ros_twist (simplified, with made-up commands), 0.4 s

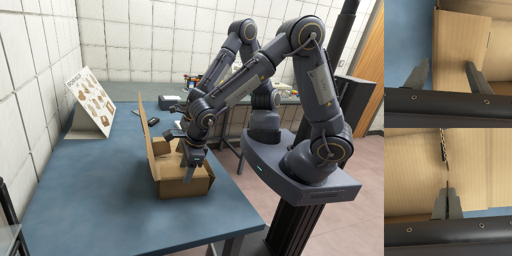R 477 -104 60, 26 0 -96, 2 -100 0, 2. L 501 125 92, 12 -14 -98, 1 -99 15, 60. Base. Camera 637 674 516, -23 -88 -42, -97 20 10

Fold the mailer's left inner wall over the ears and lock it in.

right_twist: {linear: {x: 0.026, y: 0.007, z: -0.030}, angular: {x: 0.00, y: 0.55, z: 0.00}}
right_gripper: {position: 0.000}
left_twist: {linear: {x: 0.000, y: 0.000, z: 0.000}, angular: {x: 0.00, y: 0.00, z: 0.00}}
left_gripper: {position: 0.059}
cmd_vel: {linear: {x: 0.000, y: 0.000}, angular: {z: 0.000}}
